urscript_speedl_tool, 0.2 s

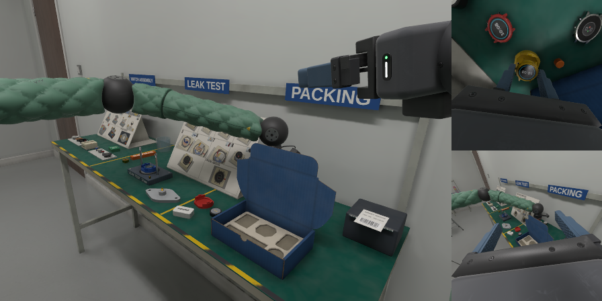R 149 2 308, -19 10 98, 97 -15 21, 110. L 142 389 735, 0 100 0, 12 0 -99, 46. Base. Camera 438, 0 31 95, 100 -1 0

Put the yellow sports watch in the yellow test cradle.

speedl(in_tool([0.001, -0.002, 0.001, 0.00, 0.00, 0.00]), a=5) # right
rq_move(0) # right
speedl(in_tool([0.000, 0.001, 0.008, 0.00, 0.00, 0.00]), a=5) # left
rq_move(177) # left
set_base([0.000, 0.000, 0.00])
